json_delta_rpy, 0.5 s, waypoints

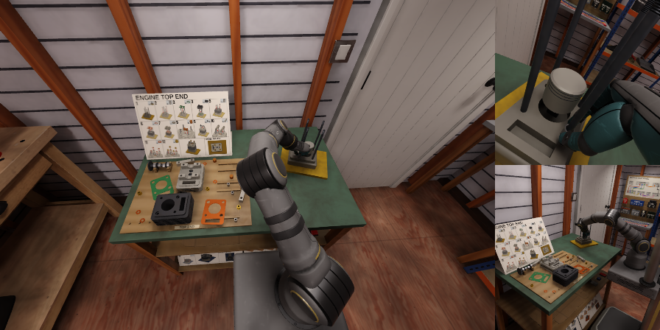R 559 -116 82, 31 -15 -94, -30 -95 6, 4, tips 13 27 105, 13 50 106, 6 37 55. Base. Camera 17 154 657, 65 -4 -76, -6 -100 0

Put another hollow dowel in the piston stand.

{"arm": {"grip": 0.14, "thumb": {"thumb_x": 0.0, "thumb_y": -5.4, "thumb_z": -0.2}, "index": {"index_x": -1.0, "index_y": 6.3, "index_z": -0.3}, "middle": {"middle_x": 0.0, "middle_y": -2.0, "middle_z": 4.1}}, "base": {"forward": 0.6, "left": -0.6, "turn_left": 0.0}}
